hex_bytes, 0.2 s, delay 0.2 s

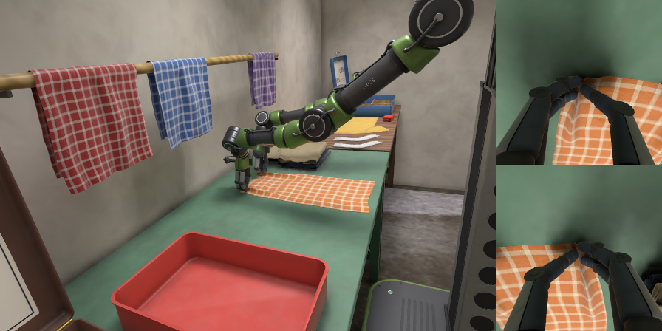R 11 503 1320, -4 100 5, 43 -3 90, 1, tips 0 -10 145, 12 8 147, -12 9 146. L -64 503 1163, -6 100 0, 43 3 90, 0, tips 0 10 145, 12 -6 147, -12 -9 146. Base. Camera 521, -3 33 94, 100 10 0

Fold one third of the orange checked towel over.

800800800800800800FFF8008087FE8007ED7FC8007DB7F67FA7FF7F9800800800FFF8008267F780080C7FC80082A802800800800
